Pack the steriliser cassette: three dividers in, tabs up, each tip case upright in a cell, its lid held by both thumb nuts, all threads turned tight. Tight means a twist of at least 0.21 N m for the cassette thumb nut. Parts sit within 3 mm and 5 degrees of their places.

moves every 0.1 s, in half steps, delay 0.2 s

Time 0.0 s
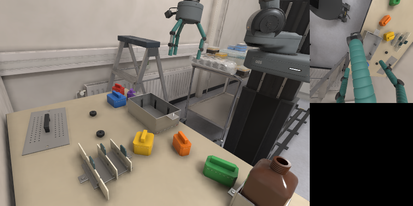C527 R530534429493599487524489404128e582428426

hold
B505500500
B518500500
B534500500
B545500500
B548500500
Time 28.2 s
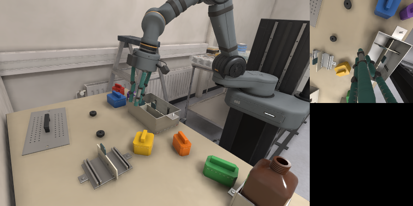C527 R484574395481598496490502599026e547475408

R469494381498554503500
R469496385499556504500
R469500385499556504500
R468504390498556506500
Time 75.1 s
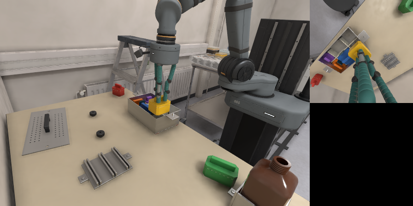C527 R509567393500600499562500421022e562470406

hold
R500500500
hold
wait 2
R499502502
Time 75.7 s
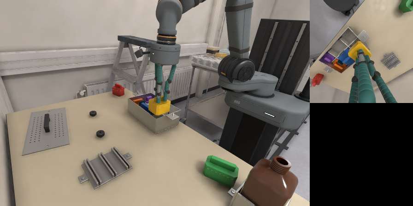C527 R509567393500600499561500421022e562470405

R499504504
R499508504
R500510500
R501510498
R500510500501498498500
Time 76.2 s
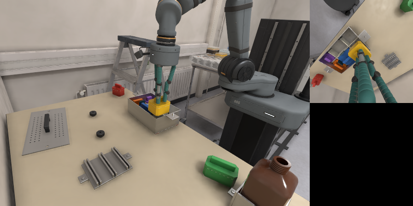C527 R509568394500600499561500421022e562470405

R500512500
R500512500500500500500
R500510500
R500510500
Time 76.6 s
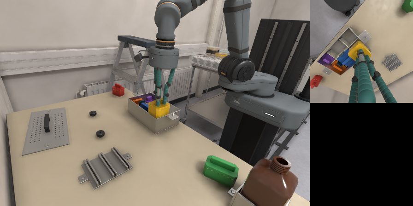C527 R509571393500600500562500421022e560470405

R502512501
R500512500
R500510500
R500510500
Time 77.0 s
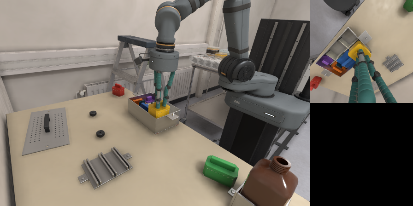C527 R509573394500600500562500421022e559471405

R500510500
R500510500
R500512500
R500512500
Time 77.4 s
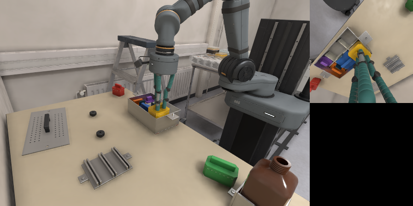C527 R509576393500600500562500421022e558471404

R500510500
R500510500
R500512500
R500512500
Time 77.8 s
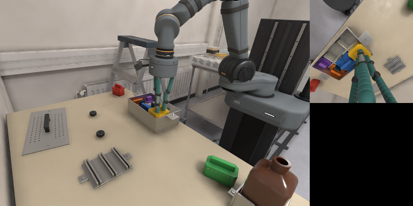C527 R509579393500600500562500421022e557472404

R500510500
R500510500
R500510500
R500512500
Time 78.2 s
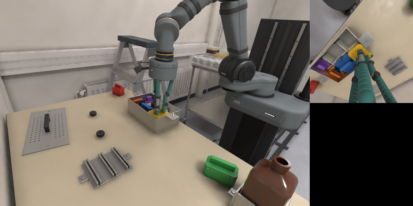C527 R509581393500600500562500421022e555472403

R500512500
R500510500
R500510500
R500510500
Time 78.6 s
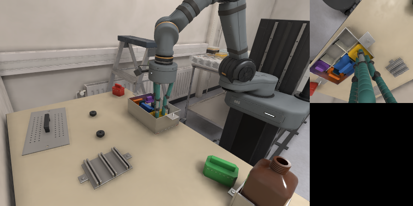C527 R509584393500600500562500421022e554473403

R500512500
R500512500
R500510500
R500506500
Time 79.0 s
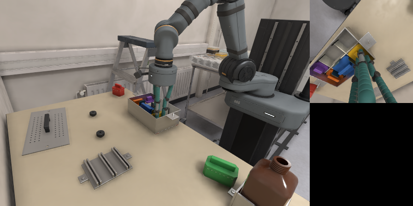C527 R509586394500600500562500421022e552474403

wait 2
R500500500
R500500500500500500510
R500500500500500500506
hold
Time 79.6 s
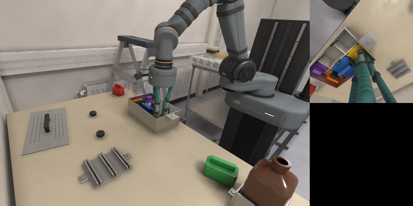C527 R509586393500600500562500421022e552474402

hold
R500496500
R501474498500494500500
R508452491500482500512
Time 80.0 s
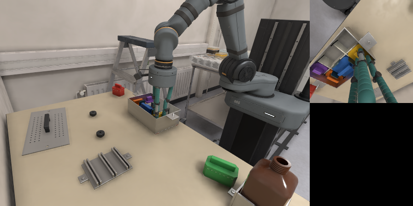C527 R509586393500600500562500421028e552474402

R527446467500456500500
R547454440500430500500
R564464415500416500500
R575474403501412498500
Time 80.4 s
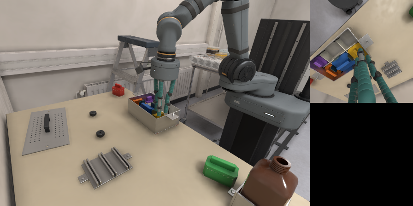C527 R515576387499600500583500444028e562470402

R578482401501416498500e541492475
R578488398501416498500e534496475
R578494398499416497500
R577502400498418499500
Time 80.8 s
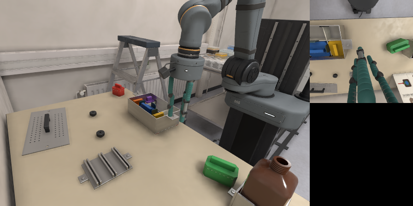C527 R529572368499600501600501498040e573468396

R578508401498416499500
R573512409499418497500
R556518427499428497500
R540524447498442499500
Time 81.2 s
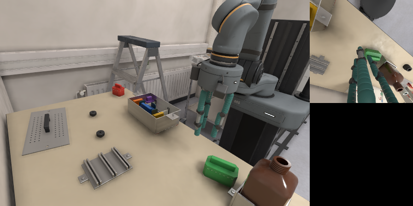C527 R546572347499600501581500558040e577469386

R521522468497460498500
R511516483498474499500
R503508495498488499500
hold
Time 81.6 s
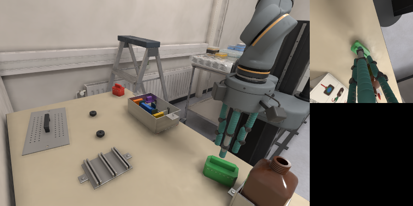C527 R554577337500600501553499585040e577470379

R499500502
hold
hold
R500516500
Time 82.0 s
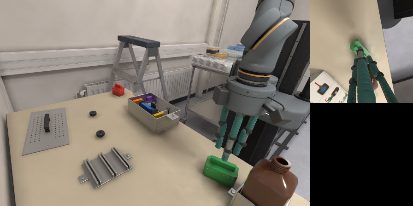C527 R555577337500600500550500587040e577470380

R500532500
R500536500
R500530500
R500526500
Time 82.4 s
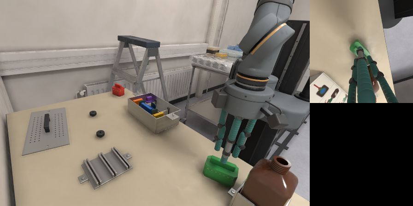C527 R555582337501600500550499587040e576471377

R500520500
R500512500
hold
hold
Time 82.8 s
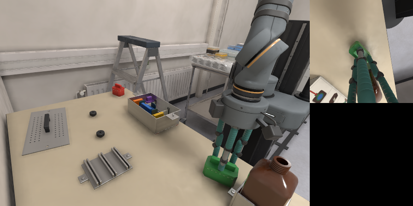C527 R554587337501600500550499587040e574473374

R500500500500500500460
hold
hold
hold
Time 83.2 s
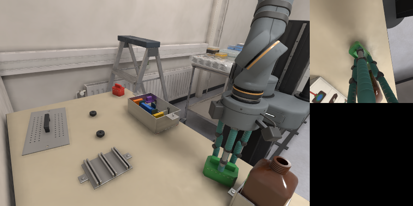C527 R554587337501600500550499587033e574473374

hold
hold
hold
hold
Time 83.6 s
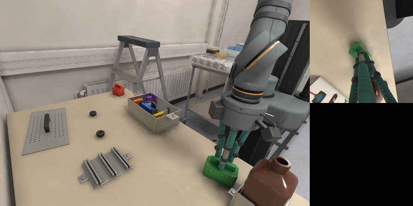C527 R554587337501600500550499587022e574473374

R498476506500502500500
R492450516500504500500
R478434543500508500500
R464430568500512500500
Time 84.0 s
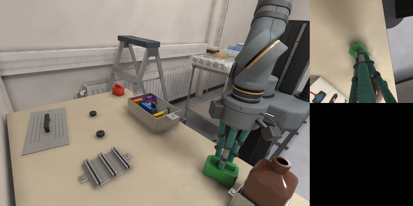C527 R554584338500600500551500586022e576471378

R455438588500512500500
R451448597503512499500
R448458602503512499500
R445464603503512499500
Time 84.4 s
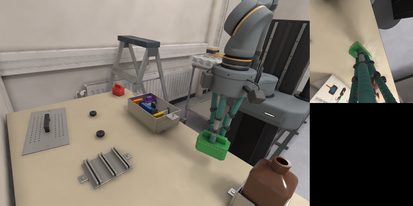C527 R545568356500600499558501581022e578467397

R445470607503512499500
R445476610503512499500
R445480610502512501500e488500554
R445482607502512501500
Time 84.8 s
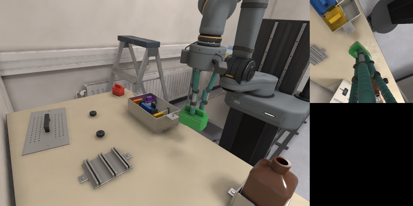C527 R534562376500600499564500576022e578467410

R444488609500512500500
R444494609500512500500
R445504607502512501500
R449512601503512499500
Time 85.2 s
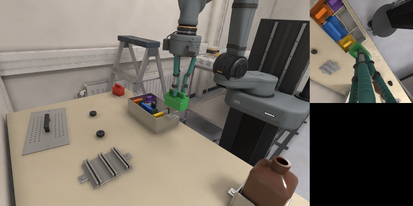C527 R522559399500600499571501570022e574467420

R458522580502512501500
R470530559503510502500
R484530535503506502500
R492524516502504501500
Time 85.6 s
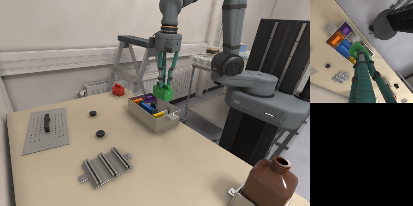C527 R512562419501600499577500564022e565468426

R497514505
hold
hold
hold
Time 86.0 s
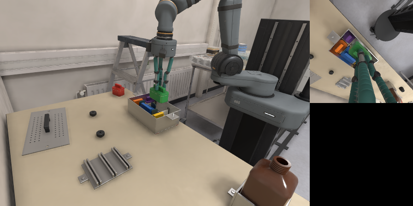C527 R510566422500600500579500562022e563469426

hold
hold
R500502500497500501500
R500504500
R500508500
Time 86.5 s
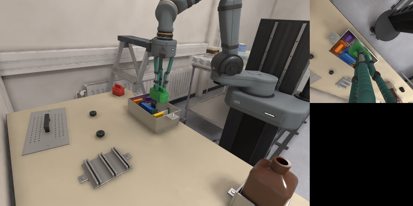C527 R510567422500600500579500562022e563469426

R500510500
R500510500
R500510500
R500512500
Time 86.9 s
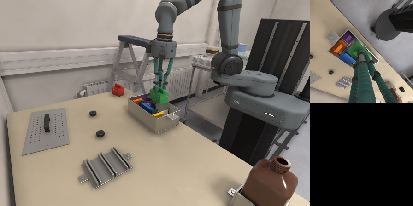C527 R510568422500600499579500562022e563469426

R500512500
R500510500
R500510500
R500510500
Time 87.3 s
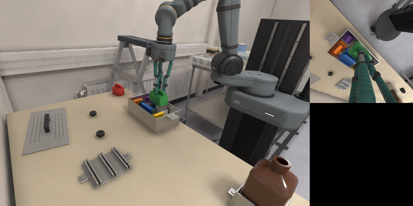C527 R510571422500600499579500562022e561469426

R500512500
R500512500
R500512500
R500510500
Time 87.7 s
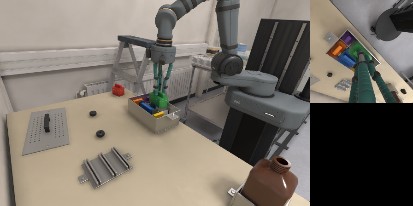C527 R510573422500600499579501562022e560469426

R500510500
R500510500
R500510500
R500512500
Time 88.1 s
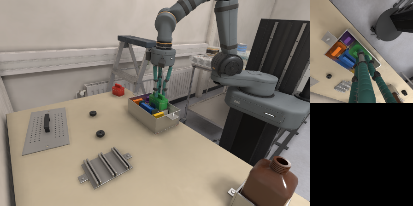C527 R510576422500600499579501562022e559470426

R500512500
R500510500
R500510500
R500510500
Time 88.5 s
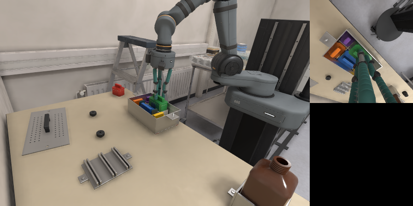C527 R510578422500600499579500562022e557470426

R500512500
R500512500
R500510500
R501510498
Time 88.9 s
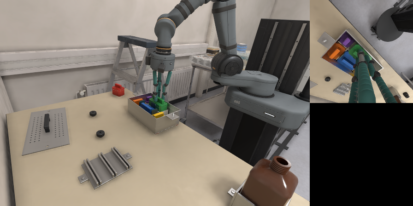C527 R510581422500600499579500562022e556471426

R500512500
R500512500
R500510500
R500510500
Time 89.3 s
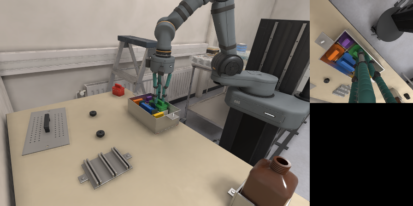C527 R510583422500600499579500562022e554471425

R500510500
R500510500
R500508500
hold
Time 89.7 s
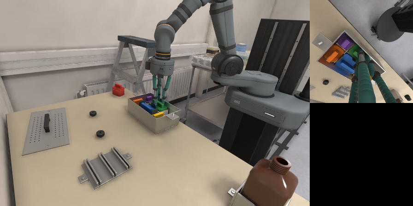C527 R510586422500600499579500562022e553472425

R500500500
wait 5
R500500500500500500510
R500500500500500500506
hold
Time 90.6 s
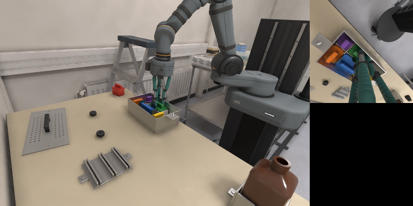C527 R510586422500600499579500562023e553472425

hold
R500490500
R500468500
R492448509502510504500
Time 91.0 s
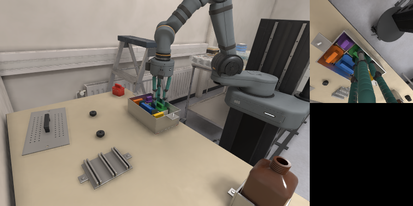C527 R510586422500600499579500562028e553472425

R468442529505532511500
R444448551509552516504
R424462570509558518500
R415476580507558522500
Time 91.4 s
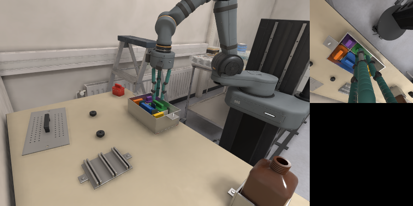C527 R505575426494600502587504548028e559470426

R412488585504558522500
R410494584503556524500
R407498585502552526500
R408504583501552527500
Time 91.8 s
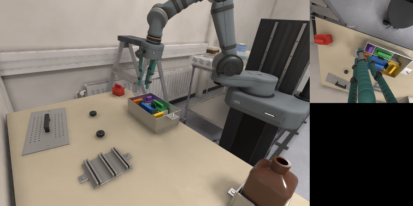C527 R487570443483598511598517507032e551473429

R412510581501552527500
R419514574498548528500
R433518561498540525500
R447518546497532522500
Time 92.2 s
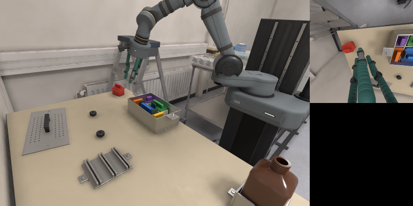C527 R468571461471594520589534469032e540479434

R465518527498524518500
R481514514499514512500
R492508504501506506500
R497504501
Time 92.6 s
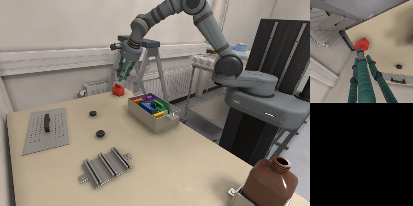C527 R458575470464590525574544449032e535483436

hold
hold
hold
R493516507
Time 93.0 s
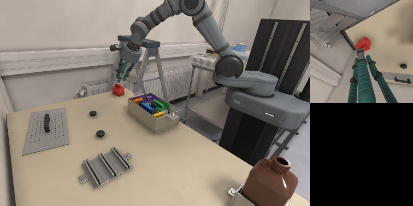C527 R457576470463589526573545449032e535484436

R487530513
R486534514
R486528510
R491522506
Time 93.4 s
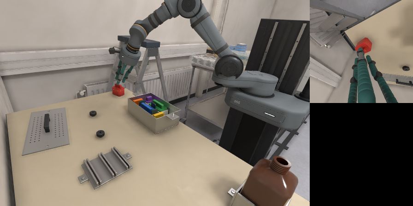C527 R454582472463589526573545449032e531487438

R492518504
R493512503
hold
hold
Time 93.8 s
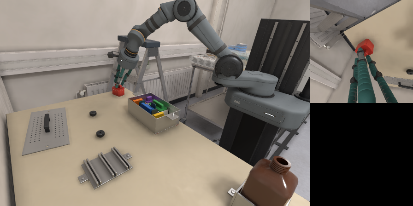C527 R453585473463589526573545449032e529490439

R503500499502500501482
R500500500
hold
hold
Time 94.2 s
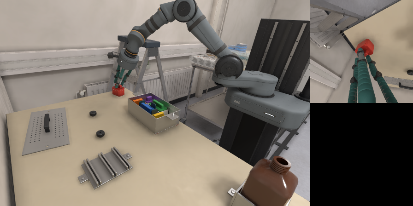C527 R453585473463589526573546449025e529490438

hold
hold
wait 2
R504476498498492499500
R508450491498478499500
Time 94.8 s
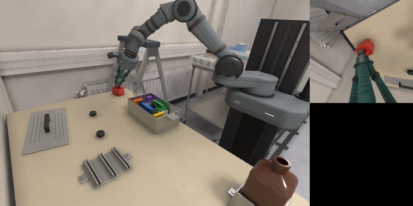C527 R453585473462589527573546449017e529490438

R522428474500454500500e560446528
R540422455500432500500e581438540
R557430440498418499500e592446542
R568444428496414499500
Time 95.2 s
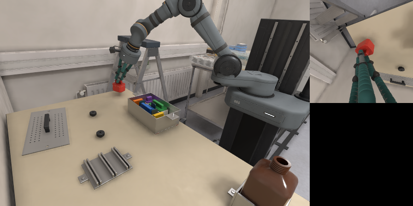C527 R458571468456589515585546475017e541479443

R573456419496412499500
R578466415497410498500
R581474412497412498500
R582480410497412498500
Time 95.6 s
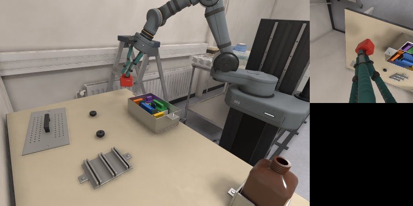C527 R471562454455589489585546524017e558472450

R583486411498412499500
R585492413498412499500
R586496415497414498500
R585500417498414496500
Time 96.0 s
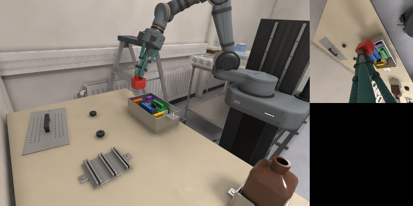C527 R489558435471589464553546571017e564471452

R583506419499412497500
R581510422499414497500
R576514430499414497500
R565518440498420499500
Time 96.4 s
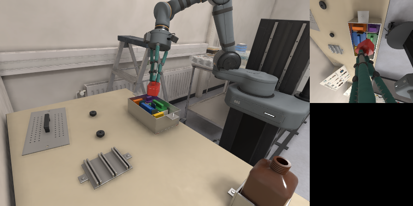C527 R510559416503589454494546588017e562472449

R547520455498432499500
R534520470499446497500
R520516485501464498500
R509510494500478500500
